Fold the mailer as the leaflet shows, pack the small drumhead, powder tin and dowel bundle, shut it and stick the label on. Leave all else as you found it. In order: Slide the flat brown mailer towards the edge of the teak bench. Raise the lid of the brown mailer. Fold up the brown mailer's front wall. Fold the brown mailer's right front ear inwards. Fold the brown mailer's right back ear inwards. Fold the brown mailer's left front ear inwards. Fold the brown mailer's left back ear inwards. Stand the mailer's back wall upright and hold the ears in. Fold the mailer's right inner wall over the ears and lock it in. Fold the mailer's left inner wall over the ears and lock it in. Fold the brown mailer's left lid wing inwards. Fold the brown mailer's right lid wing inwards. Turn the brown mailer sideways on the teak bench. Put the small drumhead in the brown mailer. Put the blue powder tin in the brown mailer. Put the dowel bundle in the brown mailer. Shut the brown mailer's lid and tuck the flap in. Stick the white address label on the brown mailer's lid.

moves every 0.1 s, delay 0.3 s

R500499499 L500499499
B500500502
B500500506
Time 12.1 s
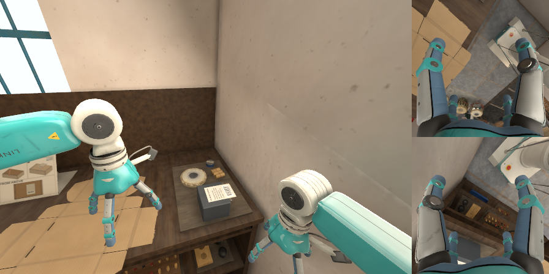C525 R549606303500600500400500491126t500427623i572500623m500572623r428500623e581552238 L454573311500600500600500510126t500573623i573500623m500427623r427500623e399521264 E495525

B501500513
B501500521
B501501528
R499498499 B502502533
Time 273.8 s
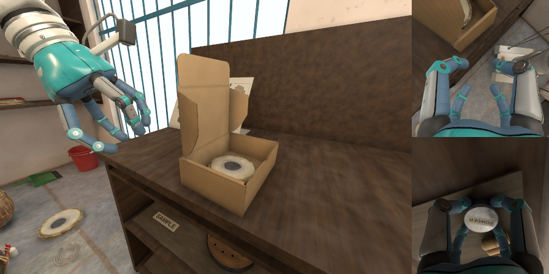C520 R698553297500600500488500401048t500473624i529500623m500535624r468500623e647482248 L470517306550586511574464443053t500533623i533500623m500467623r467500623e379483270 E495521

Rt500510496i485500495m500484495r514500495
Rt500512495i482500493m500480494r517500494
Rm500481494
R500496499i483500494
R500489499
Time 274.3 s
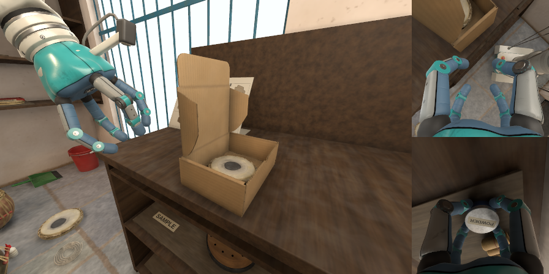C520 R697553297500600500488500401044t500475623i527500623m500533623r470500623e647482248 L470517306550586511574464443053t500533623i533500623m500467623r467500623e379483270 E495521

R501480499
R500473499
R499462500
R495450501
R483453502501499500500
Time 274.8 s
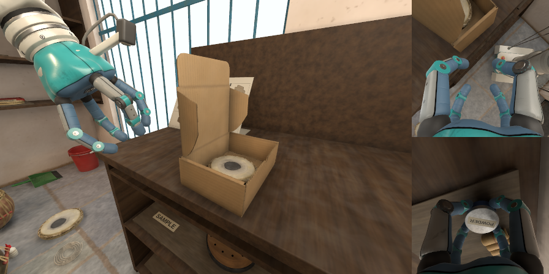C520 R697549297500600500488500401044t500475623i527500623m500533623r470500623e647479247 L470517306550586511574464443053t500533623i533500623m500467623r467500623e379483270 E495521

R464471504500498501500
R450487506500497501500
R443495508500497500500
R439498508500497500500
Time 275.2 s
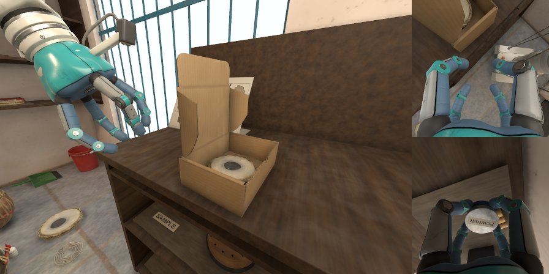C520 R692530298501600501489501401044t500475623i527500623m500533623r470500623e648463240 L470517306550586511574464443053t500533623i533500623m500467623r467500623e379483270 E495521

R438499508500497501500
R439499509500497501500
R439498509500497501500
R439498509500497501500
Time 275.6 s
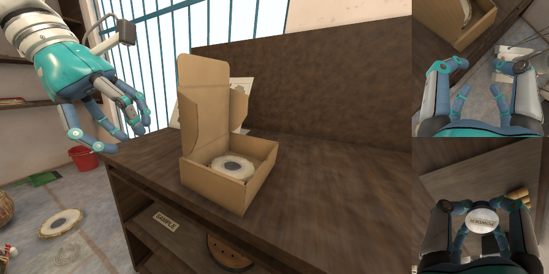C520 R671528301501600500493500400044t500475623i527500623m500533623r470500623e647453236 L470517306550586511574464443053t500533623i533500623m500467623r467500623e379483270 E495521

R439498509501497500500
R439498509501497500500
R439498509500497501500
R440498510500497501500e501529525
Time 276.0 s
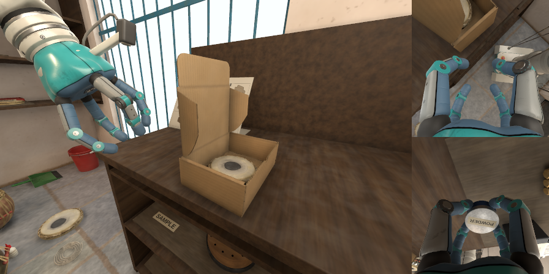C520 R644529305500600500497500400044t500475623i527500623m500533623r470500623e646452236 L470517306550586511574464443053t500533623i533500623m500467623r467500623e379483270 E495521

R440499510500497500500
R439498511500497500500
R440499511500497501500
R440499510500497501500
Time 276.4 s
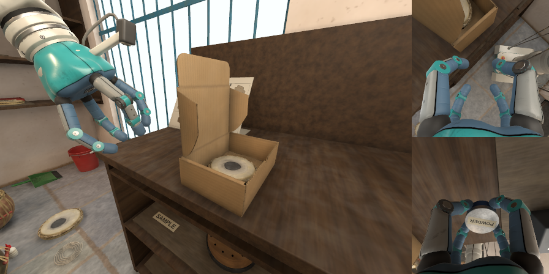C520 R618529309500600500502500400044t500475623i527500623m500533623r470500623e647462243 L470517306550586511574464443053t500533623i533500623m500467623r467500623e379483270 E495521

R439498510500498500500
R439498510500497500500
R440498511500497500500
R440498510500497500500i483501494r517501495
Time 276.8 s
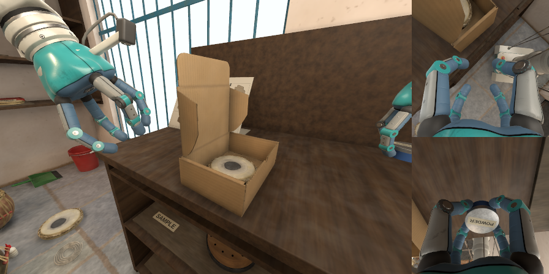C520 R592529313500600500507500400044t500475623i527500623m500533623r470500623e642477261 L470517306550586511574464443053t500533623i533500623m500467623r467500623e379483270 E495521

R440499510501497500500i483501494r517501495
R440500510501497501500i483501494r517501495e455501537
R440500510500497501500i483501494r517501494e453496534
R441502511500498500500i483501494r517501494e449500530
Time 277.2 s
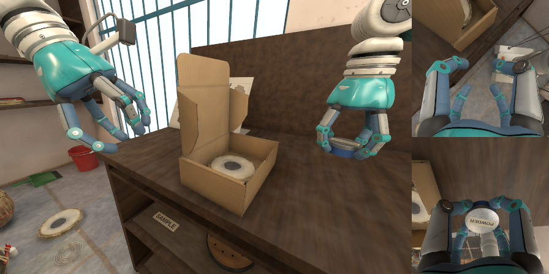C520 R563528319500600500511500401044t500475623i527500623m500533623r470500623e622487285 L470517306550586511574464443053t500533623i533500623m500467623r467500623e379483270 E495521

R441505511i483501494r517501494
R441507511i483501494r517501494
R441508510i483501494r517502494
R450511509i483502494r517502494
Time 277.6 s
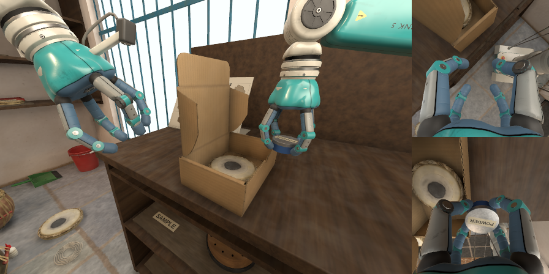C520 R537530324500600500515500401044t500475623i527500623m500533623r470500623e600487298 L470517306550586511574464443053t500533623i533500623m500467623r467500623e379483270 E495521

R471518506i483502494r517502494
R490524503i483502494r517502494
R500526500i483502494r517502494
R500523500i483502494r517502494
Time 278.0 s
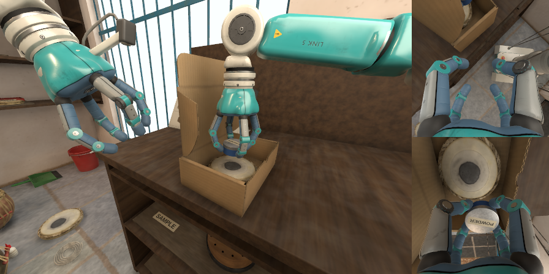C520 R514535328500600500515500401044t500475623i527500623m500533623r470500623e580490302 L470517306550586511574464443053t500533623i533500623m500467623r467500623e379483270 E495521

R500519499i483502494r517502494
R500514499i483502494r517502494
R501511499i483502494r517502494
R500508499i483502494r517502494
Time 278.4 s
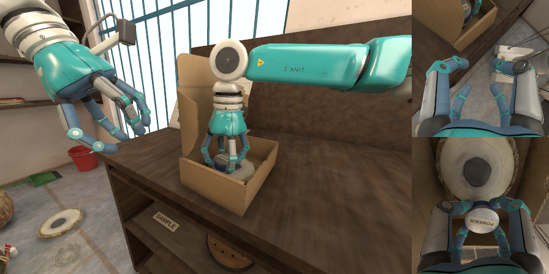C520 R513545329500600500514500401044t500475623i527500623m500533623r470500623e580494301 L470517306550586511574464443053t500533623i533500623m500467623r467500623e379483270 E495521

Ri483502494r517502494
Ri483502494r517502494
Ri483502494r517502494
Ri483502494r517502494
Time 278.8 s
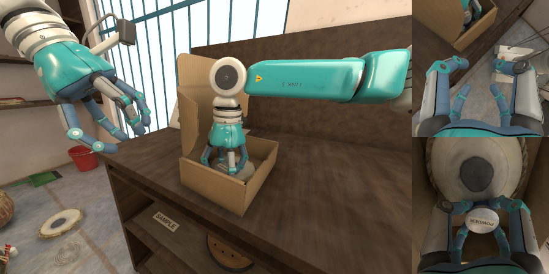C520 R513551329500600500514500401044t500475623i527500623m500533623r470500623e580497300 L470517306550586511574464443053t500533623i533500623m500467623r467500623e379483270 E495521

R501499500t500507498i490501497m500489497r510501497
Rt500501500i498500500m500498500r502500500
Rt500499500i501500500m500501500r499500500
R500498499t500498500i502500500m500502500r498500500
Rt500497500i503500500m500503500r497500500
Rt500492500i506500500m500506500r494500500
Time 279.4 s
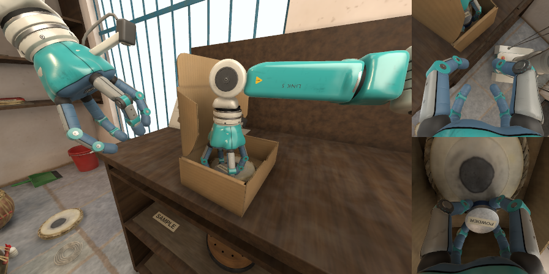C520 R514551329500600500514500401046t500475623i528500623m500534623r470500623e580497300 L470517306550586511574464443053t500533623i533500623m500467623r467500623e379483270 E495521

Rt500488500i509500500m500508500r492500500
Ri508500500m500505500r494500500
Rm500500499
Rm500498500
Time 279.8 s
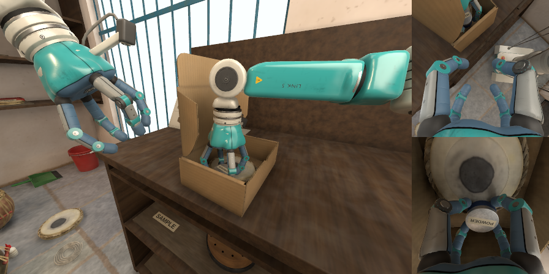C520 R513551329500600500514500401057t500468623i533500623m500539623r465500623e580497300 L470517306550586511574464443053t500533623i533500623m500467623r467500623e379483270 E495521

hold
hold
hold
hold
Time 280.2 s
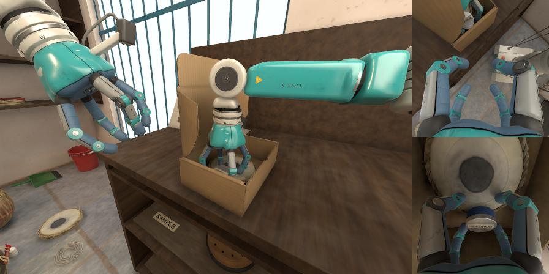C520 R513551329500600500514500401067t500461623i539500623m500541623r460500623e580497300 L470517306550586511574464443053t500533623i533500623m500467623r467500623e379483270 E495521

R500482499t500492500i508500500m500507500r493500500
R500464499t500485500i515500500m500514500r486500500
R500453499
R504454499
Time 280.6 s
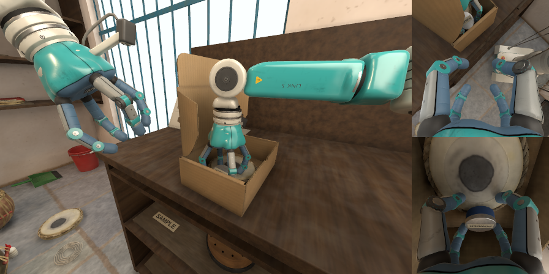C520 R514551329500600500514500401067t500460623i540500623m500540623r460500623e580496301 L470517306550586511574464443053t500533623i533500623m500467623r467500623e379483270 E495521

R527467502
R551483505
R564491506
R565492505
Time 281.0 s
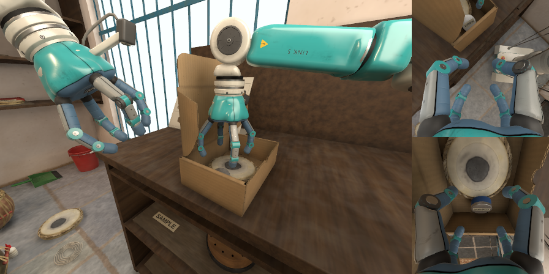C520 R515532329500600501515501401094t500446623i553500623m500553623r447500623e584487302 L470517306550586511574464443053t500533623i533500623m500467623r467500623e379483270 E495521

R563493500500501500500
R563494494500502500500
R563496486500504500500
R561497480500507500500
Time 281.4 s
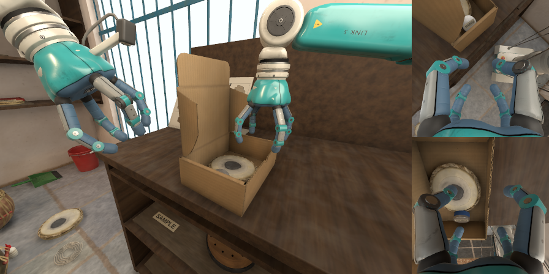C520 R538529331500600501514501401095t500446623i554500623m500554623r446500623e602485298 L470517306550586511574464443053t500533623i533500623m500467623r467500623e379483270 E495521

R559498475499508499500
R559498473499508500500
R559498472500508500500
R559498472500508500500
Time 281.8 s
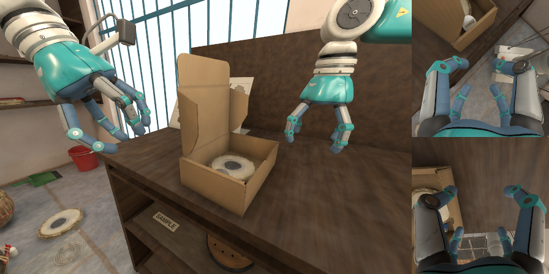C520 R569527325500600501507501400095t500446623i554500623m500554623r446500623e629480280 L470517306550586511574464443053t500533623i533500623m500467623r467500623e379483270 E495521

R558498472499507500500
R558498472499507500500
R559499473500508500500
R559498473500508500500
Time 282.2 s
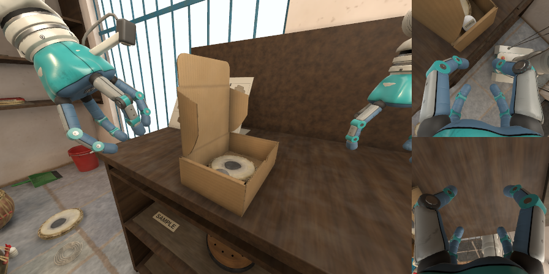C520 R591527315500600501496501400095t500446623i554500623m500554623r446500623e641473263 L470517306550586511574464443053t500533623i533500623m500467623r467500623e379483270 E495521

R560498473500508500500
R560498474500508499500
R560499474500507499500
R560499474500507500500
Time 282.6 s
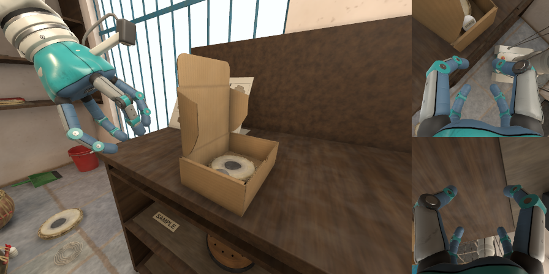C520 R616527303499600500485500401095t500446623i554500623m500554623r446500623e646456240 L470517306550586511574464443053t500533623i533500623m500467623r467500623e379483270 E495521

R560498474500508500500
R559498474499508500500
R559499475499507500500
R560500475500507500500
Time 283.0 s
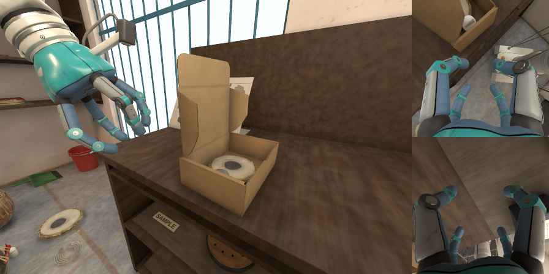C520 R645527291500600501473501404095t500446623i554500623m500554623r446500623e641438227 L470517306550586511574464443053t500533623i533500623m500467623r467500623e379483270 E495521

R559501474500508499500
R556506475500508499500
R541525482500505500500
R523540490500502500500
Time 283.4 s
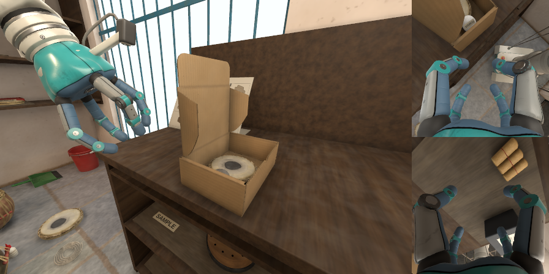C520 R667526282499600501463500407095t500446623i554500623m500554623r446500623e640437225 L470517306550586511574464443053t500533623i533500623m500467623r467500623e379483270 E495521

R509531496
hold
R500499499
hold
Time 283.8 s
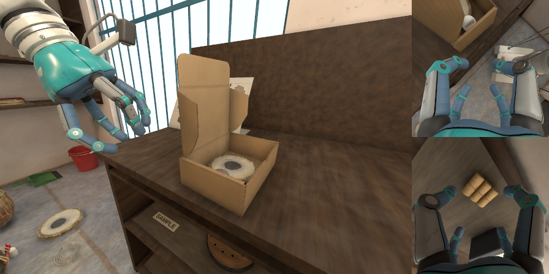C520 R685536275499600501456500410095t500446623i554500623m500554623r446500623e644445229 L470517306550586511574464443053t500533623i533500623m500467623r467500623e379483270 E495521

R500501500
R500511502
R501522503
R501526502
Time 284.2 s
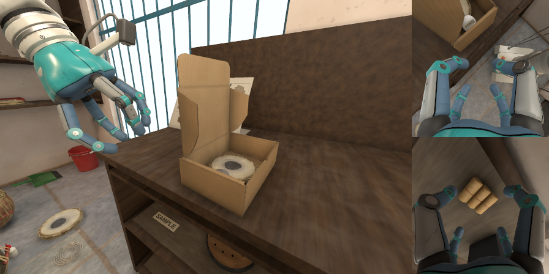C520 R686539274500600501456501410095t500446623i554500623m500554623r446500623e645447229 L470517306550586511574464443053t500533623i533500623m500467623r467500623e379483270 E495521

R500522500
R499518499
R500516499
R500510500
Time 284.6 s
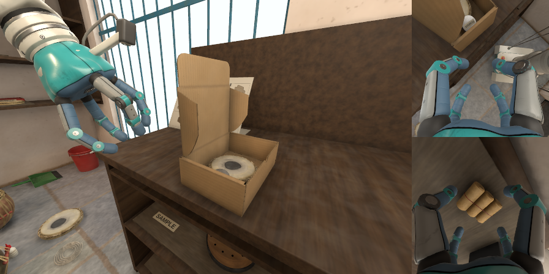C520 R686548275500600501456501410095t500446623i554500623m500554623r446500623e647453232 L470517306550586511574464443053t500533623i533500623m500467623r467500623e379483270 E495521

hold
R500502500r499500500
hold
hold
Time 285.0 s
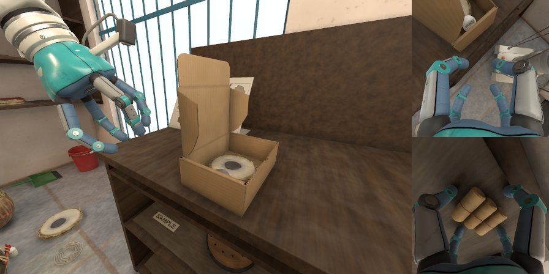C520 R687553275500600500456501410095t500446623i554500623m500554623r446500623e648456234 L470517306550586511574464443053t500533623i533500623m500467623r467500623e379483270 E495521

R500500500
R500498500
R500497500i501500500
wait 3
Rt500504500i496500500m500496500r504500500
Rt500505500i495500500m500495500
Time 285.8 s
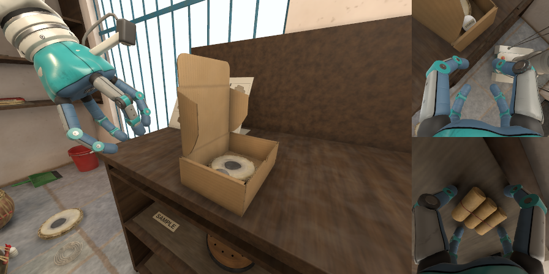C520 R686553275500600501456501410095t500446623i554500623m500554623r446500623e647455233 L470517306550586511574464443053t500533623i533500623m500467623r467500623e379483270 E495521

Ri495500500r504500500
Ri495500500m500495500r505500500
Rt500501500i495500500m500495500
Rt500502500i495500500m500495500r505500500
Rt500503500i495500500m500495500r505500500
